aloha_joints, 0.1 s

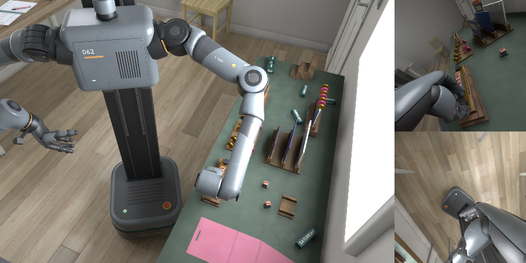R joints -35 65 13 134 -87 87 -64, 249 -181 215, -9 91 -39, -20 -40 -89, 96, tips 17 -13 122, 29 106 123, 6 107 125, -18 107 121. L joints 57 62 -85 80 -87 94 10, 419 304 60, 0 0 -100, 95 -32 0, 22, tips 20 -28 124, 25 -66 125, 6 -68 125, -14 -43 56. Torso joints 719. Base. Camera 975 137 1009, -66 12 -74, 15 99 2
[0.996, 1.084, -1.492, 1.394, -1.523, 1.649, 0.174, 0.23, 0.020, -0.028, 0.124, 0.025, -0.066, 0.125, 0.006, -0.068, 0.125, -0.014, -0.043, 0.056, -0.614, 1.128, 0.224, 2.345, -1.514, 1.511, -1.119, 1.00, 0.017, -0.013, 0.122, 0.029, 0.106, 0.123, 0.006, 0.107, 0.125, -0.018, 0.107, 0.121, 0.719, 0.000, 0.000, 0.000]

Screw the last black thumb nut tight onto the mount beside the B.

[1.003, 1.104, -1.485, 1.418, -1.516, 1.656, 0.183, 0.38, 0.018, -0.020, 0.123, 0.026, -0.073, 0.125, 0.006, -0.073, 0.125, -0.014, -0.042, 0.061, -0.613, 1.129, 0.223, 2.345, -1.514, 1.511, -1.118, 1.00, 0.017, -0.013, 0.122, 0.029, 0.106, 0.124, 0.006, 0.107, 0.125, -0.018, 0.107, 0.121, 0.719, 0.000, 0.000, 0.000]
